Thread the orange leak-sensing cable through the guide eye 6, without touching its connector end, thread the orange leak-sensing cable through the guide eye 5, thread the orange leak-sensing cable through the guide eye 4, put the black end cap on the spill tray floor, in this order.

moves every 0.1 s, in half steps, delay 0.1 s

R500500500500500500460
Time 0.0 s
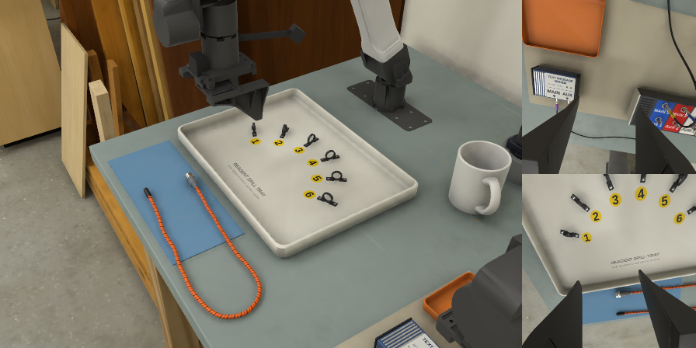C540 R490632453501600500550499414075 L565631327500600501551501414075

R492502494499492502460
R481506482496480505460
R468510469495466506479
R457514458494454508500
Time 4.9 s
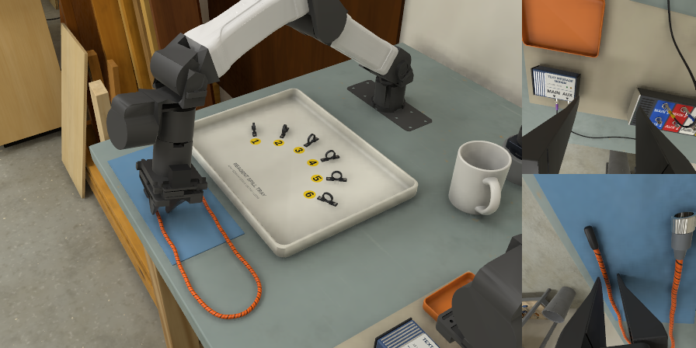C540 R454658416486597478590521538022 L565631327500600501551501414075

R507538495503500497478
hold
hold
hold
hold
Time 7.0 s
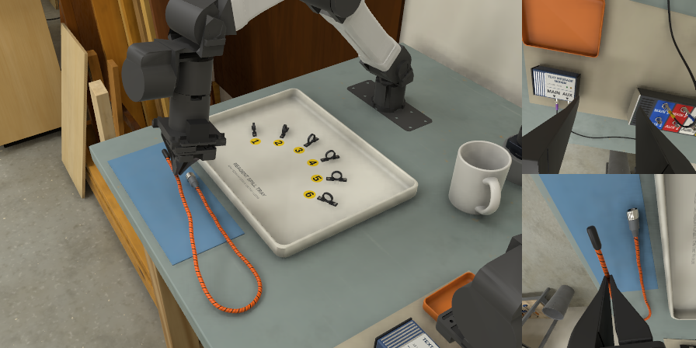C540 R464639421489597479591518537004 L565631327500600501551501414075

R652438535497518482500
R658474537500522477500
R659496538503524474500
R653510523502534476500
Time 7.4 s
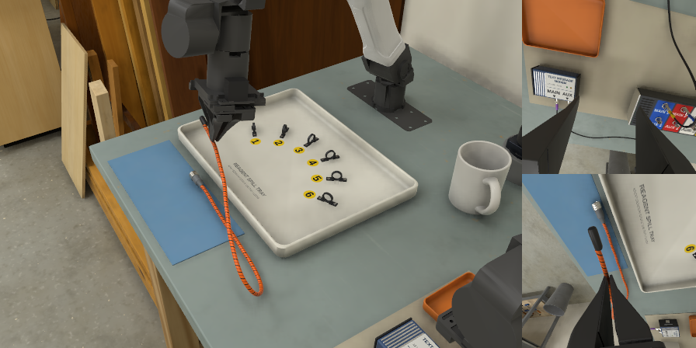C540 R481628426493597478594514532005 L565631327500600501551501414075

R641516506499542479500
R616532483501552486500
R590546462503562490500
R560548441501568496500
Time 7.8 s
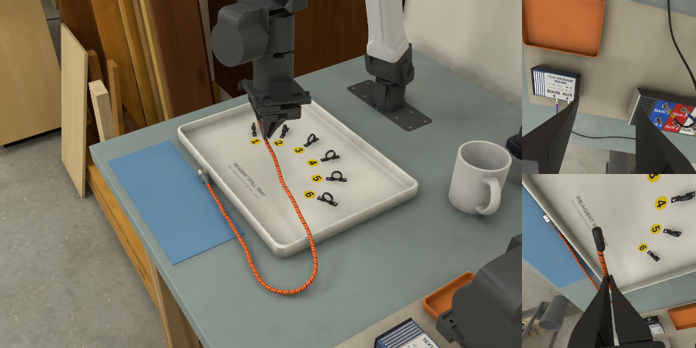C540 R502631429502599483598501519005 L565631327500600501551501414075

R540542424497572500500
R529542419497574503500
R526550416497574503500
R525552415497574503500
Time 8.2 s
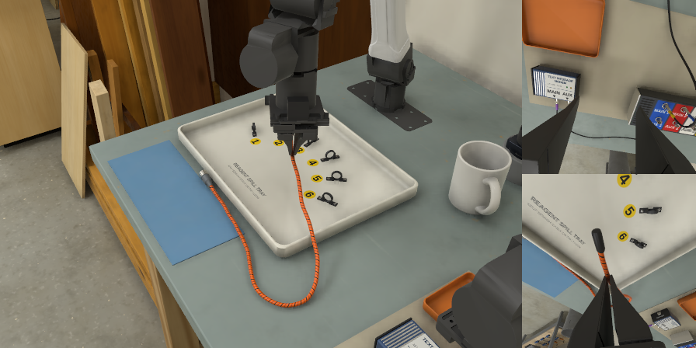C540 R510636422500599484600499494004 L565631327500600501551501414075

R520548414495572503500
R513546413495570503500
R507546418495568503500
R500546426495562503500
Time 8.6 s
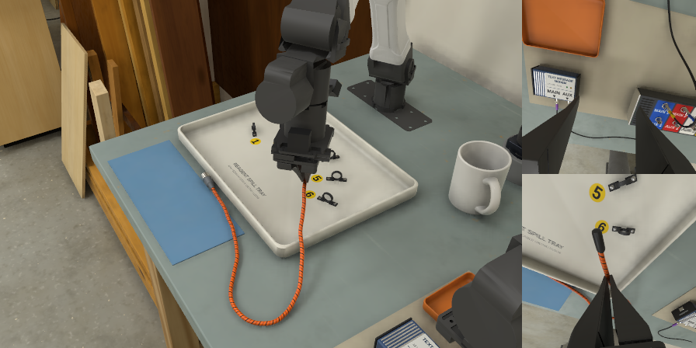C540 R514642414496599485595499468004 L565631327500600501551501414075

R496546435495554503500
R494540449496542502500
R493532458
hold
